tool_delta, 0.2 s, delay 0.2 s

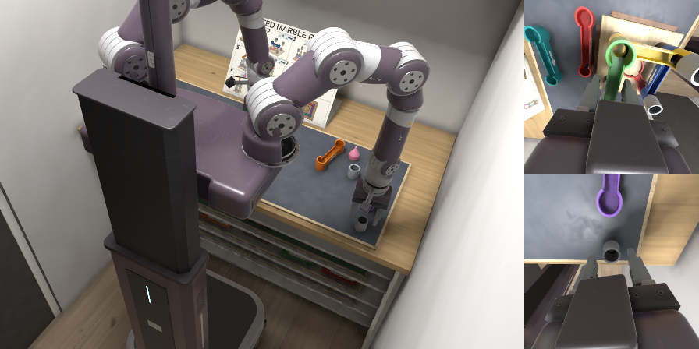R 353 1044 865, -1 100 0, 96 1 -26, 56. L 41 973 1170, 0 100 0, -45 0 -89, 41. Base. Camera 1111, 4 72 70, 100 -6 0

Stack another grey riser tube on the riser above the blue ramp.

R499500500 L486503457500500498515 B500500500
